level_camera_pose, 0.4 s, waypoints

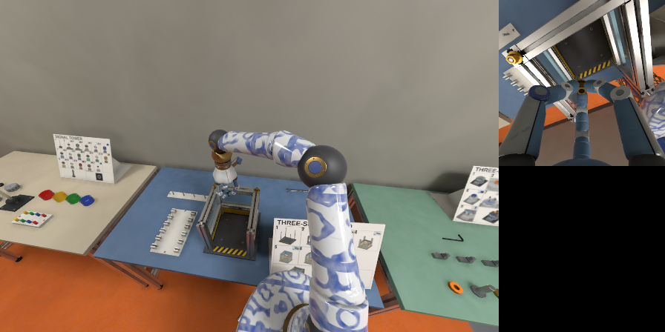R -93 556 443, 1 100 -7, 41 -7 -91, 8, tips 0 -13 146, 11 6 146, -9 6 147. Base. Camera 854, 0 67 74, 100 0 0
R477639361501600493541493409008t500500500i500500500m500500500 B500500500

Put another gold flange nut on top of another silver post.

R460637342504600495579494438000t500512494i484491490m516492491
